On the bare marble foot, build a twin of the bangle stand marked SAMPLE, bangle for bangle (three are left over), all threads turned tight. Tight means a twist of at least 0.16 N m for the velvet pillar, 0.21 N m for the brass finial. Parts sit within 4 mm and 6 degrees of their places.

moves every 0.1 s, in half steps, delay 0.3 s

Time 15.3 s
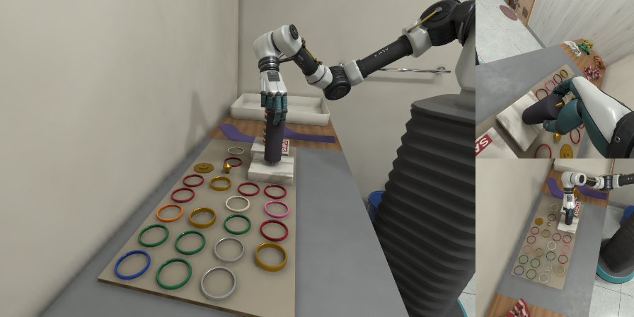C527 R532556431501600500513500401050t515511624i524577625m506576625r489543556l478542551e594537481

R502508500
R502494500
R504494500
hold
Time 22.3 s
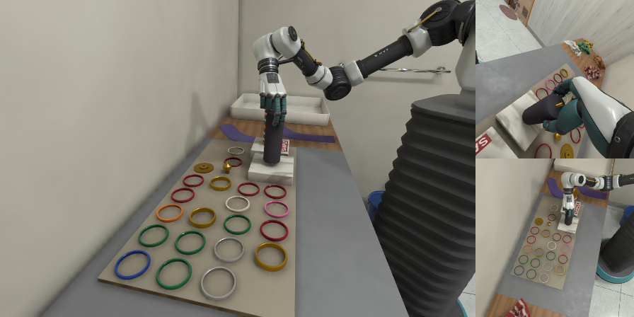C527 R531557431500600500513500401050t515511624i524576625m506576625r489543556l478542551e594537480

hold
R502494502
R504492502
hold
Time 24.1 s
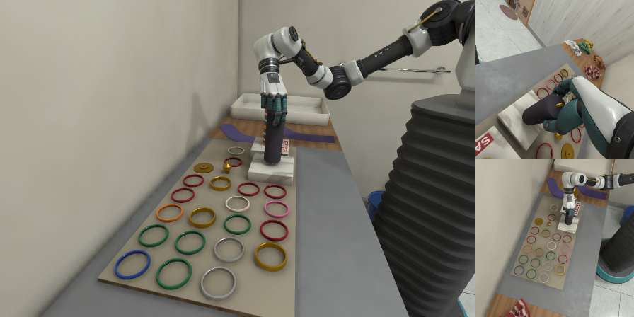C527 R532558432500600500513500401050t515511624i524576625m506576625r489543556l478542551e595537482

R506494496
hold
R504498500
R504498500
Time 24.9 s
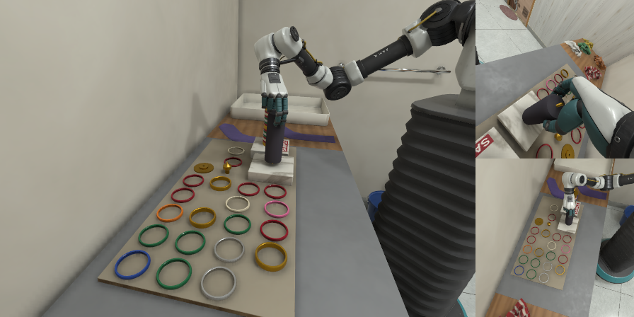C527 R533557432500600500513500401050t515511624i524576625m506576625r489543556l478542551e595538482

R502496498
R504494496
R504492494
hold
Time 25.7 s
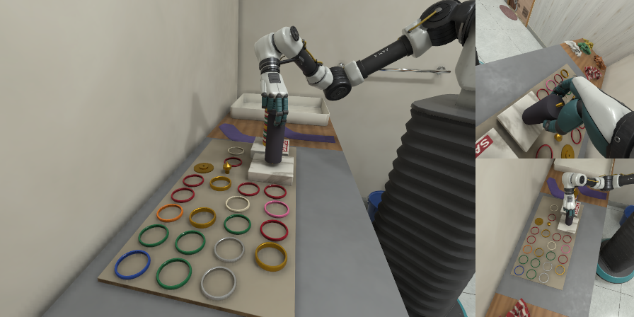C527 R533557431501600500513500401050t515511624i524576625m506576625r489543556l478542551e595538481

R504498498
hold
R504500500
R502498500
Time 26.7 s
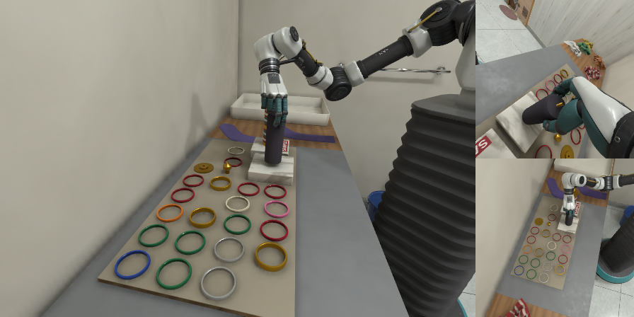C527 R532558430500600500513500401050t515511624i524576625m506576625r489543556l478542551e594538480

R500494498
R500492498
Rt502524496
R502490502
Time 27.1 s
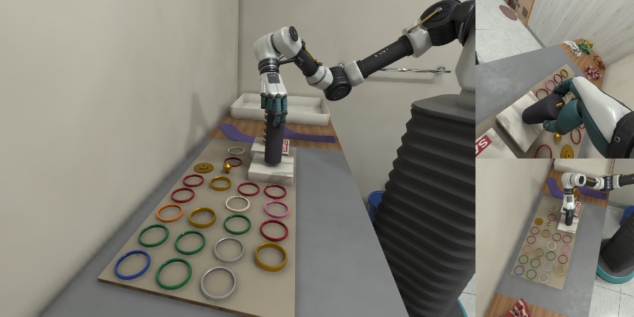C527 R532557431501600500513500401051t515511624i523576625m506576625r489543556l478542551e594538480

R502492502
R502494502
hold
R504498498
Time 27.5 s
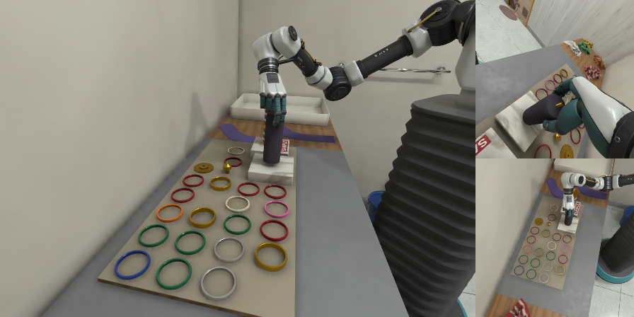C527 R531557431501600500513500401051t515511624i523577625m506576625r489543556l478542551e594537480

R504500498
R504500500
R502500500
hold
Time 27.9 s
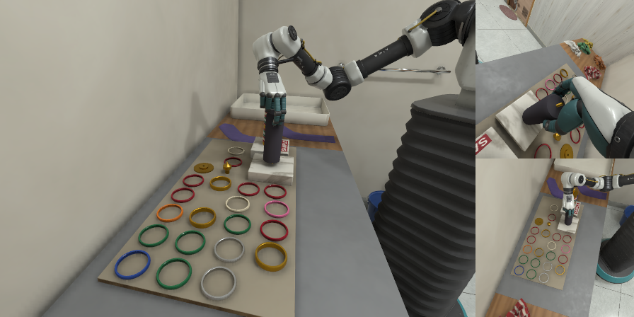C527 R531557431501600500513500401051t515511624i523577625m506576625r489543556l478542551e594537480

R504500498
R504496500
R500496502
hold
R502492502
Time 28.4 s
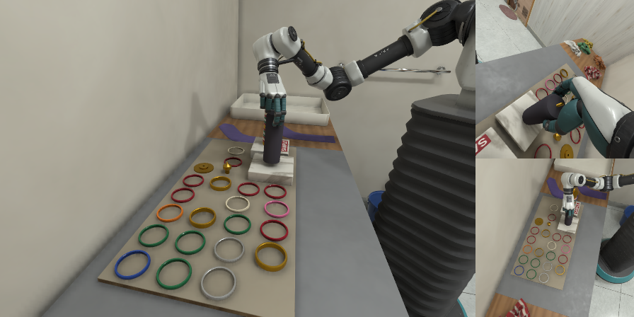C527 R532557431500600500513500401051t515511624i523577625m506576625r489543556l478542551e594538480

R504492504t500524496i499488498m500489497
hold
R504492502
hold
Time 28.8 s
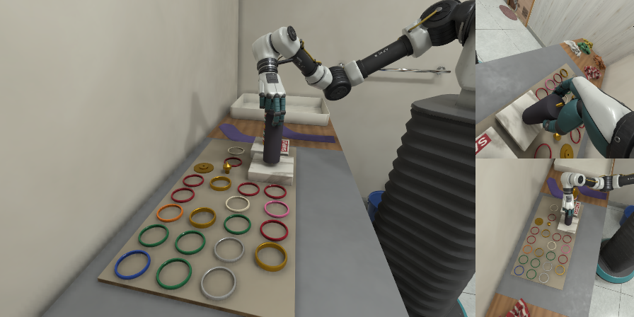C527 R531557431501600500513500401051t515511624i523577625m506576625r489543556l478542551e594537480

R504494498
R504498498
hold
R504500500
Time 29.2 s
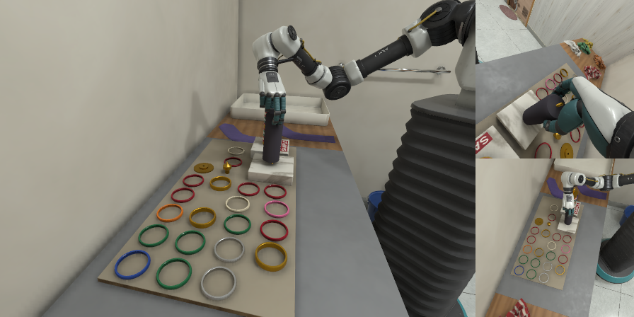C527 R531557432501600500513500401050t514511624i523577625m506576625r489543556l478542551e594537481

hold
R504500500
hold
R502498500
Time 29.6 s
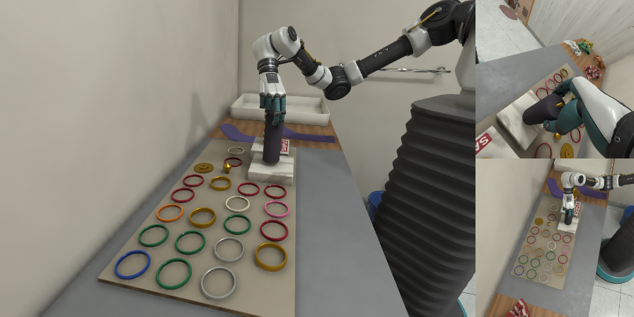C527 R531557432501600500513500401050t514511624i523577625m506576625r489543556l478542551e594537481

R504496502
hold
R504494502
R506492500
R506494502
R506492500
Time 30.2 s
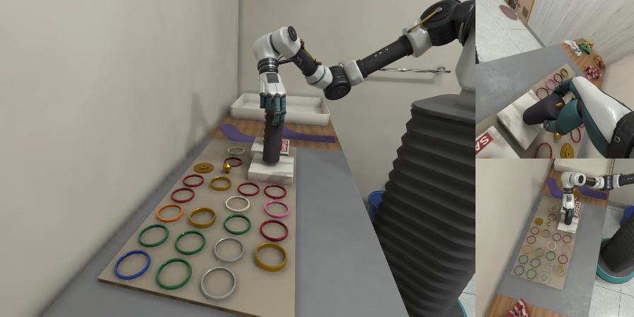C527 R532557432501600500513500401051t514511624i523577625m506576625r489543556l478542551e594537481

R506490500t502523496
hold
R504496500
hold
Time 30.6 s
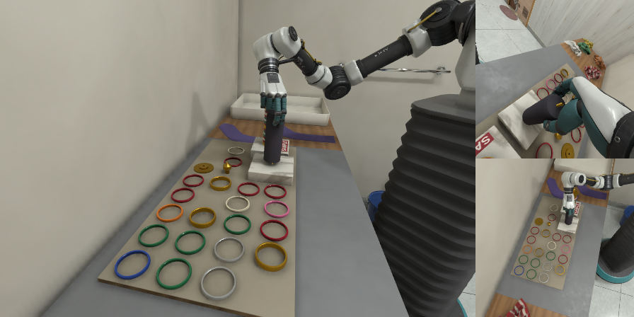C527 R532557432501600500513500401051t514511624i523577625m506576625r489543556l478542551e594537482

R502500500
R504500498
R504500498
R504500500
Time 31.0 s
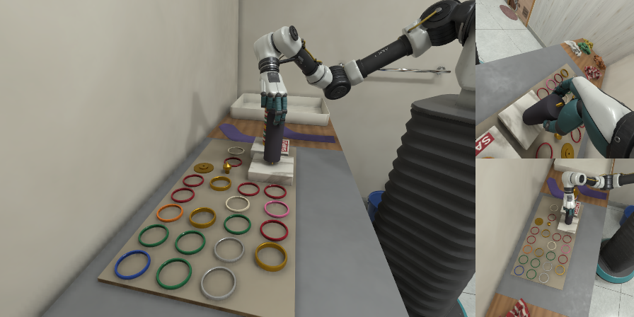C527 R532557432501600500513500401051t515511624i523577625m506576625r489543556l478542551e595537482

R502500500
R502498498
R504496498
R504496500
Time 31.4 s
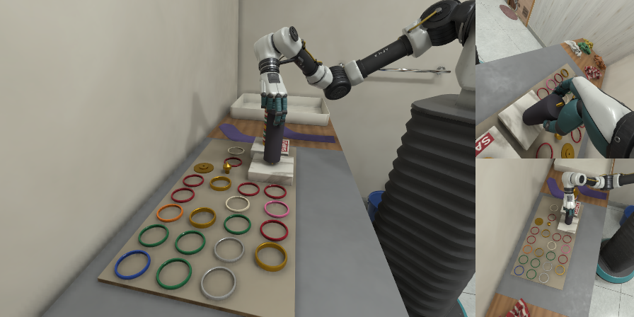C527 R532558432500600500513500401051t515511624i523577625m506576625r489543556l478542551e595537482

hold
hold
R504498500
Rt502523497i499489498m500490497
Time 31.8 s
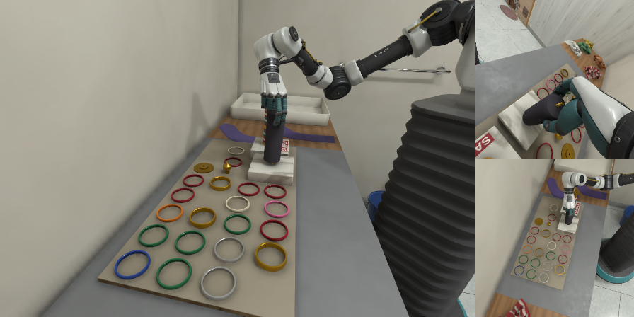C527 R532557432501600500513500401051t515511624i523577625m506576625r489543556l478542551e595537482

R504498498
R506496494
hold
R504492496
R504492496
R504492494
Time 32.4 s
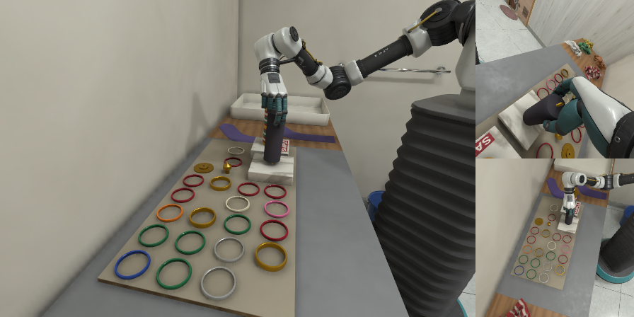C527 R533558432501600500513500401051t515511624i523576625m506576625r489543556l478542551e595537483

R504492494
R504492496
hold
R504496498
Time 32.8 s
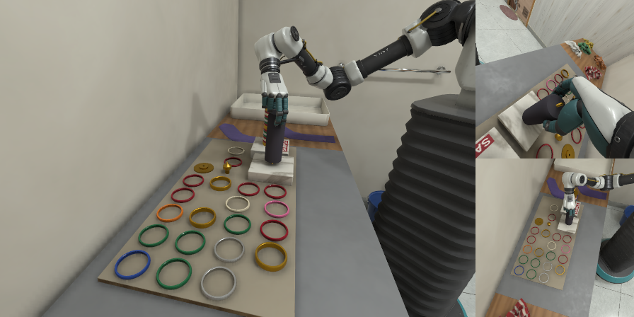C527 R533557431501600500513500401051t515511624i523576625m506576625r489543556l478542551e595538482

R504498500
R502500500
R502500500
R502500498
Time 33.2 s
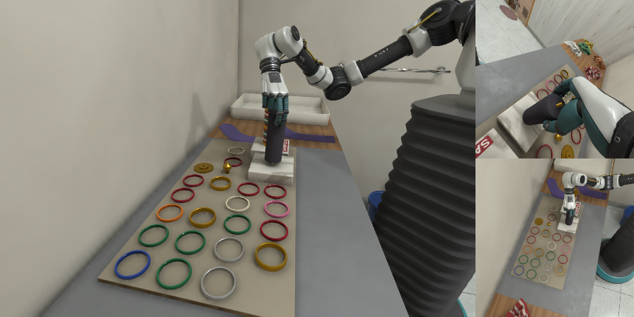C527 R533557431501600500513500401051t515511624i523576625m506576625r489543556l478542551e595538482

R504500500
hold
R504498500
R502496498
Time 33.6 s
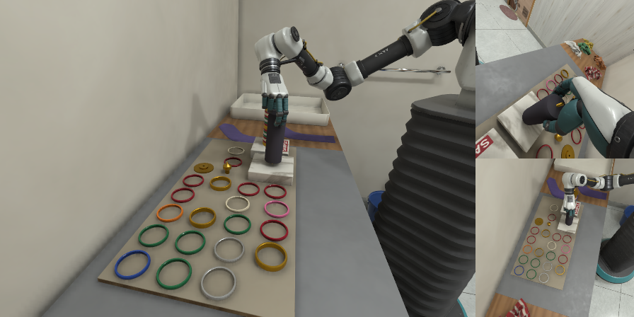C527 R533558431500600500513500401051t515511624i523576625m506576625r489543556l478542551e595538482

hold
hold
hold
R502492500
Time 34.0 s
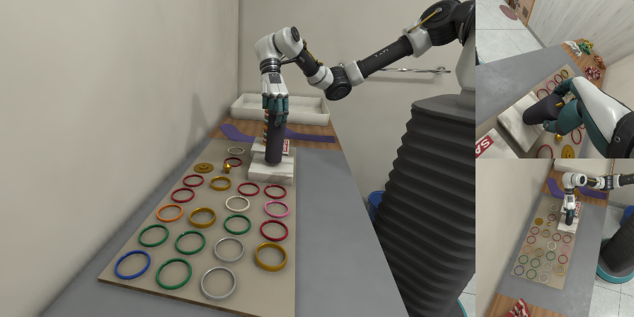C527 R533558431501600500513500401051t515511624i523576625m506576625r489543556l478542551e595538482

R502490500
R500488498
R498490498
hold
hold
